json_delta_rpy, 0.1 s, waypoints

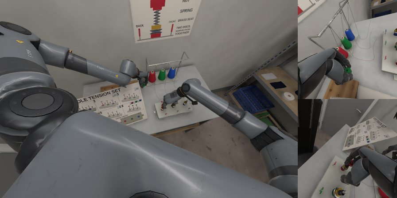R 426 3 103, -1 -2 -100, -51 86 -2, 21, tips 17 20 123, 26 72 125, 6 44 75, -13 40 67. L 489 216 159, -17 -8 -98, -98 16 15, 17, tips 17 -29 124, 25 -62 124, 6 -63 124, -13 -42 56. Base. Head 22 62. Camera 111 26 741, 43 17 -88, 37 -93 0

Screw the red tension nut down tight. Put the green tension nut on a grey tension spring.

{"right": {"position": {"x": -1.2, "y": -1.4, "z": 0.9}, "rotation": {"roll": 0.7, "pitch": -0.3, "yaw": 0.5}, "grip": 0.21, "index": {"index_x": -0.3, "index_y": -0.1, "index_z": 0.0}, "middle": {"middle_x": 0.0, "middle_y": 0.0, "middle_z": 0.3}, "ring": {"ring_x": 0.0, "ring_y": 0.0, "ring_z": 0.3}}, "left": {"position": {"x": -0.7, "y": -0.6, "z": 0.6}, "rotation": {"roll": 0.1, "pitch": -0.1, "yaw": 0.0}, "grip": 0.03, "thumb": {"thumb_x": 1.6, "thumb_y": -13.1, "thumb_z": -3.7}, "index": {"index_x": 0.0, "index_y": 4.9, "index_z": -1.3}, "middle": {"middle_x": 0.0, "middle_y": 6.9, "middle_z": -2.7}, "ring": {"ring_x": 0.2, "ring_y": 0.4, "ring_z": 0.7}}}
